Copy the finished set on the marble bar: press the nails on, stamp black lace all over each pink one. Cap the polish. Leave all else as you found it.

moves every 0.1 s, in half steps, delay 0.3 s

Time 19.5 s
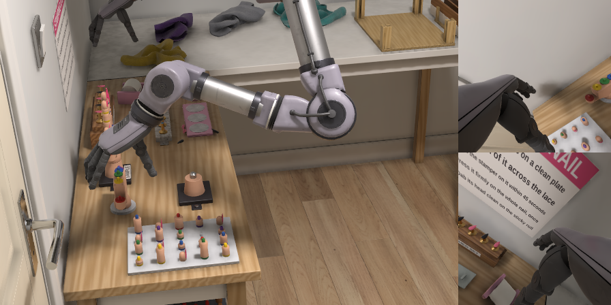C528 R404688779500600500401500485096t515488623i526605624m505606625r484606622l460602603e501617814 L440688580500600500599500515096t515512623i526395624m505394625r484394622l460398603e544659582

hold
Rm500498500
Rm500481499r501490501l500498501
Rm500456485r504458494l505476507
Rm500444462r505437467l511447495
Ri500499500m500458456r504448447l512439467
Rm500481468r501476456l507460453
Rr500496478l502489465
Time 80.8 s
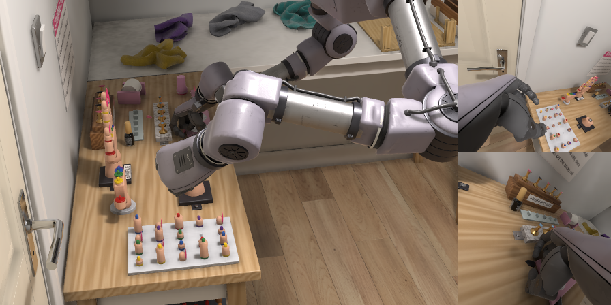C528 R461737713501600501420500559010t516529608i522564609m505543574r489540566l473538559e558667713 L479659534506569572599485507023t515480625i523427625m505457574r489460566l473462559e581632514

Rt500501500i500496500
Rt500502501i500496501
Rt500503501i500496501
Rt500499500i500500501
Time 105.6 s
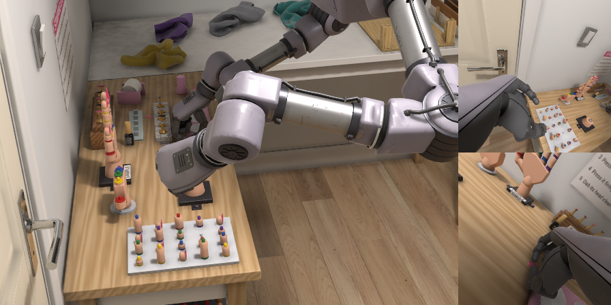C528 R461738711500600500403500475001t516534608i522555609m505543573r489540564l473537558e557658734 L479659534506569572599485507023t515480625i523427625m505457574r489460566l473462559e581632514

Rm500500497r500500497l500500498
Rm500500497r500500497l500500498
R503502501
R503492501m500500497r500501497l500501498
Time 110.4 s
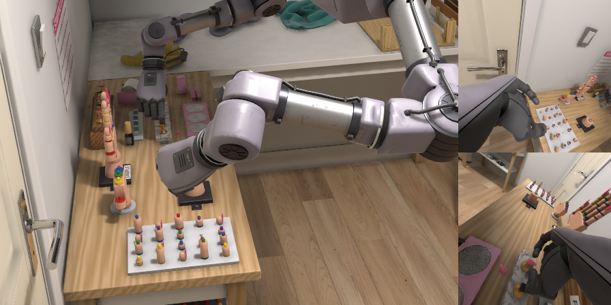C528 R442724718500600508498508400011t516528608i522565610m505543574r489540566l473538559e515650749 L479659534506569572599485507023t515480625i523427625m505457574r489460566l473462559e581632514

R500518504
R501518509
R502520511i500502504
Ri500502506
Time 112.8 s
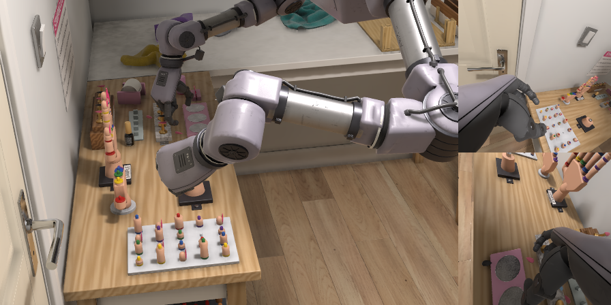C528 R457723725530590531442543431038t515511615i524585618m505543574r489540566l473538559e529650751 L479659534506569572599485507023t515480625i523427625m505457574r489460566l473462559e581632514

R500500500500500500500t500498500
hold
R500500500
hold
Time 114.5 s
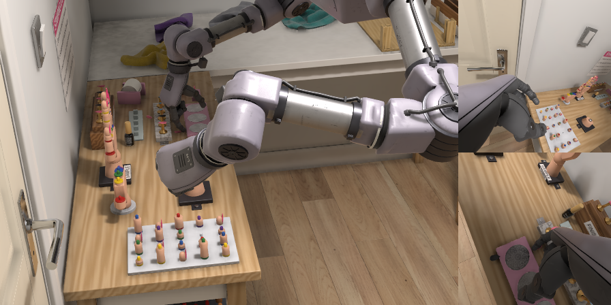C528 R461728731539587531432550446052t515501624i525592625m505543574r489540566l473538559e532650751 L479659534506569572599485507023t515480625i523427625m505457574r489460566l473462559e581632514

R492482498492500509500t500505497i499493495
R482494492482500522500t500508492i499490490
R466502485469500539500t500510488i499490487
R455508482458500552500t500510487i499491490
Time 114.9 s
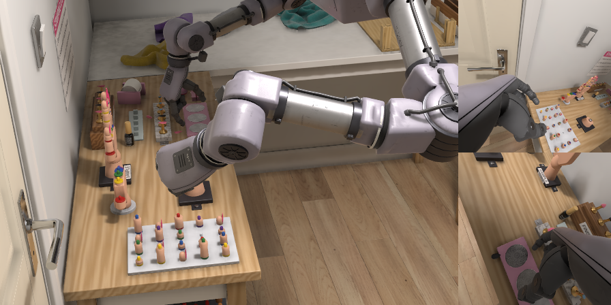C528 R461723731538587531432549446051t515501624i525591625m505543574r489540566l473538559e531646756 L479659533506569572599485507023t515480625i523427625m505457574r489460566l473462559e581632514

R463512487464500546500t500510491i499491494
R476514491473502534500t500511496i499490498
R490510494488502519500t500510498i499493499
R496504500495500507500t500506500i499495500
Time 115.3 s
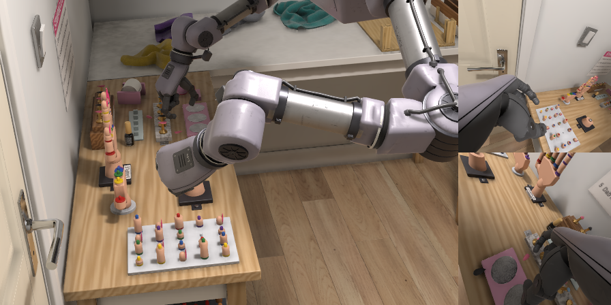C528 R454723727516598512424520439033t515513613i524578612m505543574r489540566l473538559e533637763 L479659534506569572599485507023t515480625i523427625m505457574r489460566l473462559e581632514

R498500501i499495500
hold
hold
Rt500502500
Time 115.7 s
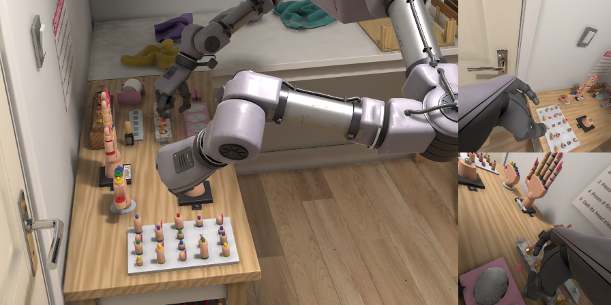C528 R450725726500600500422500438016t515524608i523568610m505543574r489540566l473538559e535637763 L479659533506569572599484507023t515480625i523427625m505457574r489460566l473462559e581632514

hold
Rt500503499
Rt500500499i500498499m500500499
Rt500501500i500501500m500501500
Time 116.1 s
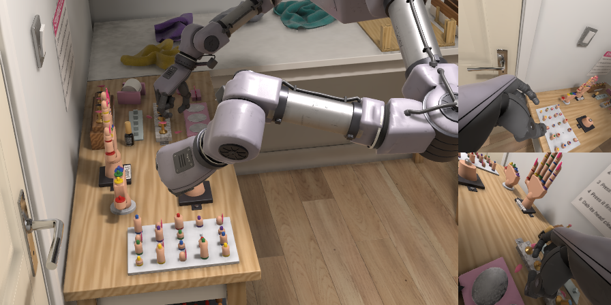C528 R450725726500600500422500438013t515526609i522564610m505543574r489540566l473538559e535637763 L479659534506569572599485507023t515480625i523427625m505457574r489460566l473462559e581632514

Ri500501500
Rt500501500
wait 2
R502496499500512500500
R502492499500528500500
R506488499500550500500
R506484499500566500500
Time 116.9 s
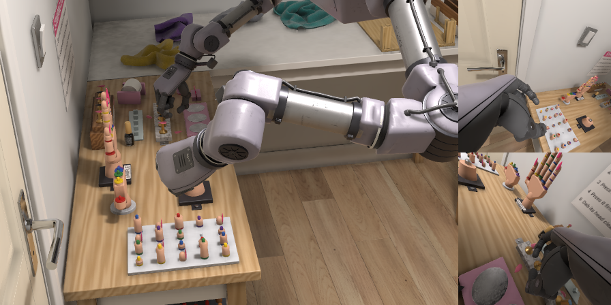C528 R450725726500600500422500438011t515528608i522565610m505544574r489540566l473538559e535637763 L479659534506569572599485507023t515480625i523427625m505457574r489460566l473462559e581632514

R510478497500578500500
R510476497501582502500
R514490497501580502500
R516510496501578502500
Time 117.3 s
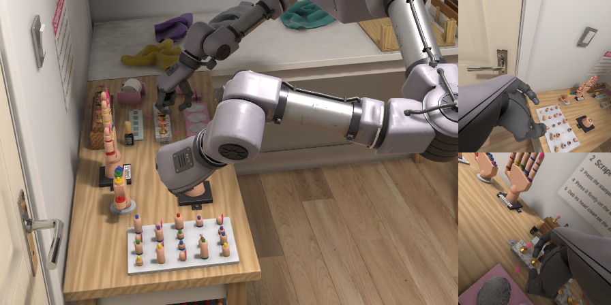C528 R451722726501600500406501466011t515528608i522565610m505544574r489540566l473538559e543640760 L479659534506569572599485507023t515480625i523427625m505457574r489460566l473462559e581632514

R513522495500582500500
R508524498502588499500
R503524498502594499500
R503526498502594499500
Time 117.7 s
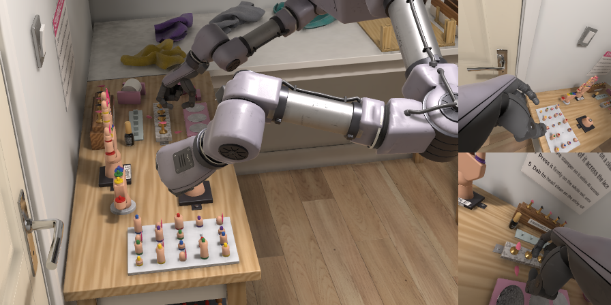C528 R453720725500600500403500523011t515528608i522565610m505544574r489540566l473538559e552651746 L479659534506569572599485507023t515480625i523427625m505457574r489460566l473462559e581632514

R503528498500592500500
R503528498500584500500
R503524498501566497500
R501516497501544497500
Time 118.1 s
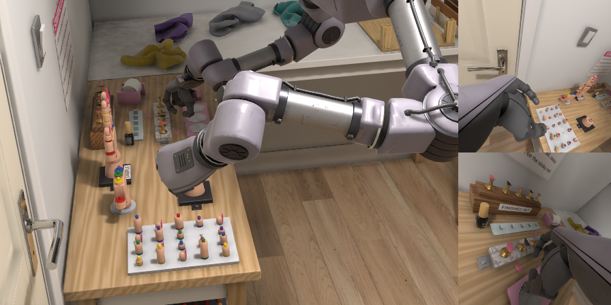C528 R455725725500600500438500578011t515528608i522565610m505544574r489540566l473538559e550665724 L479659534506569572599485507023t515480625i523427625m505457574r489460566l473462559e581632514

R502508499501524497500
hold
hold
hold
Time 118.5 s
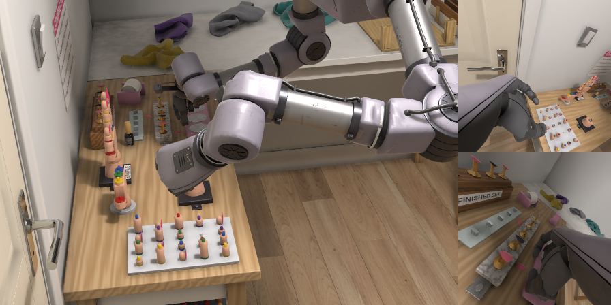C528 R455730725499600500482500598011t515528608i522565610m505544574r489540566l473538559e541671713 L479659533506569572599485507023t515480625i523427625m505457574r489460566l473462559e581632514

hold
R488516495500498500500
R481532490500496500500
R484538493
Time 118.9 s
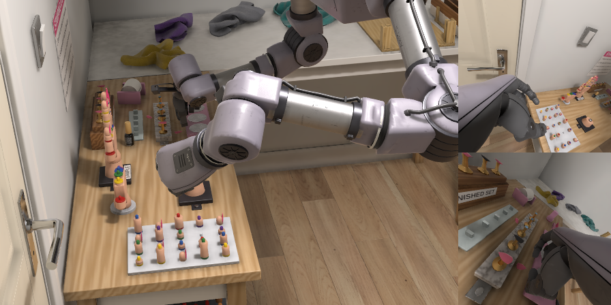C528 R456730725500600500486500599011t515528608i522565610m505544574r489540566l473538559e540671712 L479659534506569572599485507023t515480625i523427625m505457574r489460566l473462559e581632514

R494532497
R500520500
hold
hold
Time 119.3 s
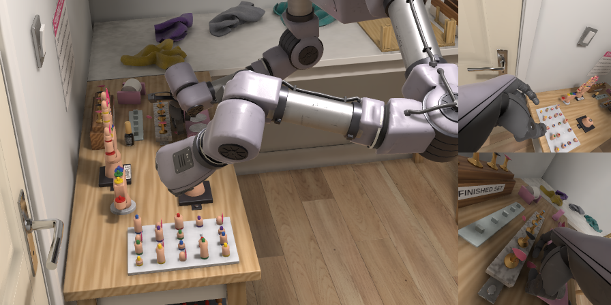C528 R453737723500600500484500599011t515528608i522565610m505544574r489540566l473538559e537672709 L479659533506569572599485507023t515480625i523427625m505457574r489460566l473462559e581632514

Rt500501501i500499501
Rt500504501i499496501
hold
Ri499495500
Rt500502500i499495500
Rt500502500i499495500
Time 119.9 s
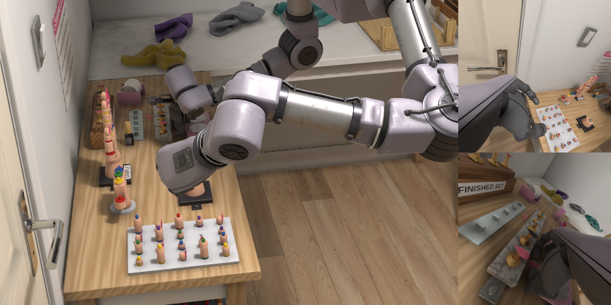C528 R452738723500600500484500599009t515529608i522563609m505544574r489540566l473538559e536672708 L479659534506569572599485507023t515480625i523427625m505457574r489460566l473462559e581632514

Rt500502500i499495500
Rt500503500i499496500
Rt500500501i500498501
Rt501501499i500499499
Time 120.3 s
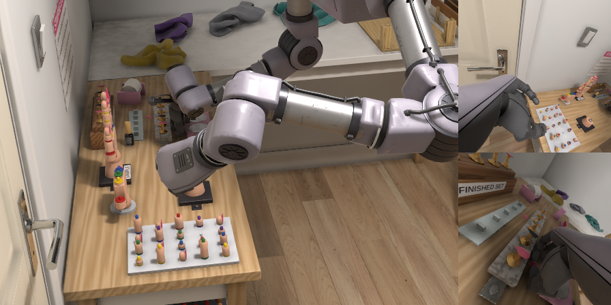C528 R452738723500600500484500599002t515533608i522557609m505544574r489540566l473538559e536672708 L479659534506569572599485507023t515480625i523427625m505457574r489460566l473462559e581632514

Rt501504498i500496497m500499497r500501498l500500498
Rt501506497i500495496m500500497r500500497
Rm500500497l500500497
Ri500494497m500500497r500500497
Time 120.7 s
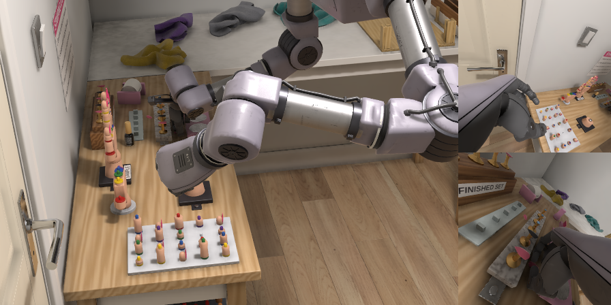C528 R452737723500600500484500599001t515533608i522555610m505544574r489540566l473538559e536672709 L479659534506569572599485507023t515480625i523427625m505457574r489460566l473462559e581632514

Rm500500497r500500497l500500498
Rt501506498m500500497l500500498
Rm500500497r500500497l500500498
R503502501
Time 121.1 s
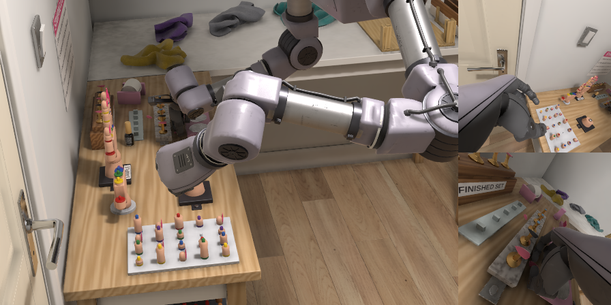C528 R452738723500600500484500599001t515534607i522555609m505544571r489540563l473538556e536672708 L479659534506569572599485507023t515480625i523427625m505457574r489460566l473462559e581632514

R503492501m500500497r500501497l500501498
R503480498500498500500
R501464497504480502500m500500497r500501498l500501498
R499452494505460504500
